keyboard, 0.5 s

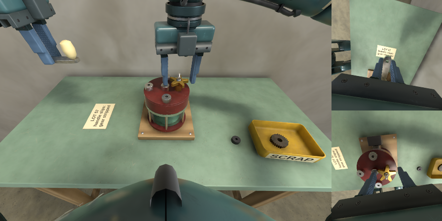R 34 189 296, 0 100 0, 99 0 12, 60. L -275 140 318, 0 100 0, 2 0 100, 21. Base. Head 0 46. Camera 357, 0 72 70, 100 0 0

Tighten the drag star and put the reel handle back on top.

R> a2 s3 q32 L> x21
